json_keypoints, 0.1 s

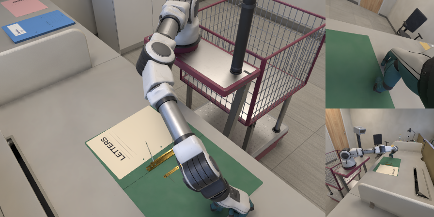R 663 560 750, 5 -5 -100, -72 69 -7, 25, tips 16 19 107, 16 75 108, 6 43 74, -10 40 66. Camera 1065 768 1555, -45 -57 -68, -78 63 -1
{"arm": {"points": [656.4, 566.2, 869.2, 678.9, 544.7, 751.2, 646.7, 575.7, 747.9], "thumb": [15.8, 19.2, 106.9], "index": [16.2, 74.6, 107.9], "middle": [6.0, 43.5, 74.4], "ring": [-9.8, 40.2, 65.9]}}

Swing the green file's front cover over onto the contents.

{"arm": {"points": [656.9, 560.5, 868.1, 679.4, 538.8, 750.1, 647.1, 570.0, 746.8], "thumb": [15.8, 19.0, 106.9], "index": [16.0, 74.7, 107.8], "middle": [5.7, 43.6, 74.0], "ring": [-9.8, 40.3, 65.4]}}
